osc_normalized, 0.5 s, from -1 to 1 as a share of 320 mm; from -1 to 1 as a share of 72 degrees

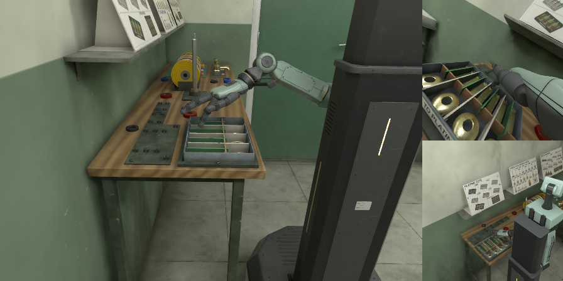R 19 443 45, -18 21 -96, -30 92 26, 11, tips 69 124 88, 32 124 149, 6 184 122, -23 174 117. Base. Camera -880 478 407, 90 -1 -43, 0 -100 2

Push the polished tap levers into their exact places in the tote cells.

[0.001, -0.001, -0.083, 0.000, 0.000, 0.000, 0.81, 0.000, 0.000, 0.000, 0.000, 0.000, 0.000, 0.000, 0.000, 0.000, 0.000, 0.000, 0.000, 0.000, 0.000, 0.000]
